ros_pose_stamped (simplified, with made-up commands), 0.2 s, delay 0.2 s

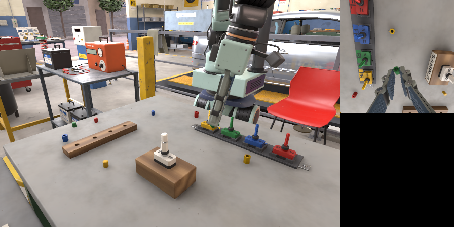R 486 265 986, 7 -19 -98, 94 33 0, 15. Base. Camera 917 512 1201, -67 -63 -39, -68 73 -1
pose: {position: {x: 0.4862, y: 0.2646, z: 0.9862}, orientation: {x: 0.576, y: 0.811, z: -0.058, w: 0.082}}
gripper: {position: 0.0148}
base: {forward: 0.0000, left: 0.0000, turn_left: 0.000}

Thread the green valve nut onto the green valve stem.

pose: {position: {x: 0.4955, y: 0.2380, z: 0.9775}, orientation: {x: 0.572, y: 0.813, z: 0.061, w: -0.091}}
gripper: {position: 0.0005}
base: {forward: -0.0001, left: 0.0000, turn_left: 0.000}
